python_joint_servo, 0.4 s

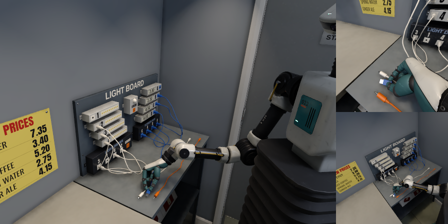R joints 13 4 84 21 -51 28, 561 -188 23, 20 55 -81, 93 -36 -2, 0, tips 16 37 124, 16 55 125, 7 44 66, -9 40 59, -21 40 53. Torso joints 457. Base. Camera 631 581 701, -16 -91 -38, -99 15 6
arm.servo_j([0.228, 0.067, 1.470, 0.363, -0.893, 0.497])
arm.gripper.move(0.000)
arm.move_thumb(0.016, 0.037, 0.124)
arm.move_index(0.016, 0.055, 0.125)
arm.move_middle(0.007, 0.044, 0.066)
arm.move_ring(-0.009, 0.040, 0.059)
arm.move_little(-0.021, 0.040, 0.053)
torso.move(0.457)
base.move(0.000, 0.000, 0.000)

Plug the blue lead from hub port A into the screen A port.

arm.servo_j([0.138, 0.093, 1.564, 0.324, -0.878, 0.589])
arm.move_thumb(0.016, 0.045, 0.121)
arm.move_index(0.017, 0.047, 0.122)
arm.move_middle(0.007, 0.044, 0.064)
arm.move_ring(-0.010, 0.042, 0.056)
arm.move_little(-0.021, 0.041, 0.051)
